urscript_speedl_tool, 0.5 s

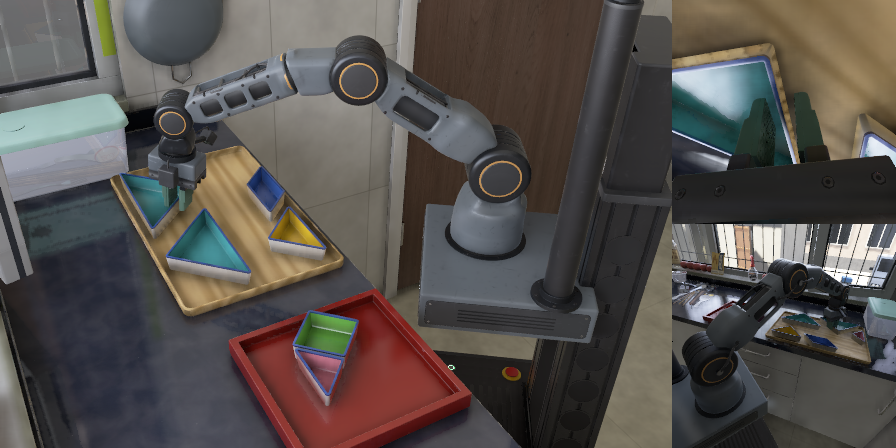R -301 792 1221, -10 99 4, 95 11 -29, 21. Base. Camera 827, 0 57 82, 100 -1 0

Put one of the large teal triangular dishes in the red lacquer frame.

speedl(in_tool([-0.001, 0.000, 0.001, 0.00, 0.00, 0.00]), a=5)
rq_move(255)
set_base([0.000, 0.000, 0.000])
